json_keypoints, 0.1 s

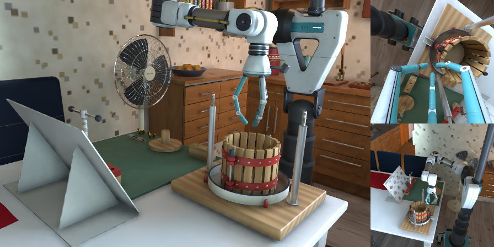R 359 -33 960, 5 1 -100, 99 -10 5, 24, tips 0 -18 199, 16 9 200, -16 9 200. Base. Camera 1263 419 1234, -75 -60 -28, -63 78 2
{"arm": {"points": [352.9, -34.9, 1080.1, 337.1, -31.0, 959.2, 380.4, -35.4, 961.3], "thumb": [0.0, -18.1, 199.2], "index": [15.7, 9.1, 199.5], "middle": [-15.6, 9.5, 199.7]}, "base": [0.0, 0.0, 0.000]}

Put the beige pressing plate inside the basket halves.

{"arm": {"points": [348.8, -112.2, 1068.1, 329.5, -107.9, 947.3, 376.9, -114.1, 949.0], "thumb": [0.0, -21.1, 199.2], "index": [17.7, 10.1, 199.5], "middle": [-18.6, 10.5, 199.7]}, "base": [-0.1, 0.1, 0.000]}
